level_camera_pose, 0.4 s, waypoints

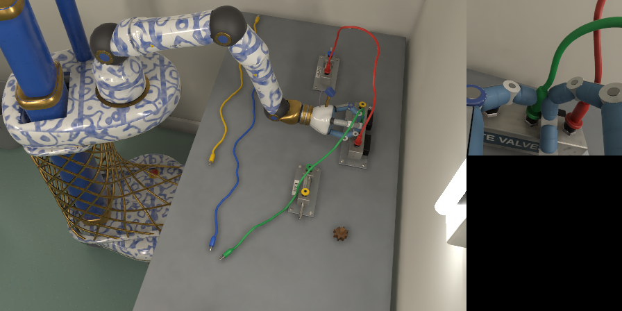R 369 1100 878, 97 5 -23, -24 21 -95, 10, tips 0 -17 132, 16 5 130, 6 3 131. Base. Camera 1174, 0 82 58, 100 0 0
R592775469597505477476521405010t500500500i500500500m500500500 B500500500

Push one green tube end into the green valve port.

R592775469597505477476520405000t500509495i488496493m497496492
